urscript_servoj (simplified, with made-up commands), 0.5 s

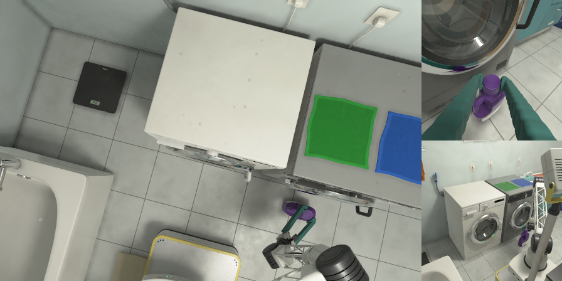R joints 43 63 138 0 -66 0, 643 -550 294, 51 -49 -71, -69 -73 0, 55. Torso joints 180. Camera 730 49 2171, 10 2 -99, 25 -97 1
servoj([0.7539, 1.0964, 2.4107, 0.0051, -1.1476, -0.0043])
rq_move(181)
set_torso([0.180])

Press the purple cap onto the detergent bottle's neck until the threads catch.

servoj([0.7530, 1.1113, 2.4028, 0.0066, -1.1535, -0.0047])
rq_move(193)
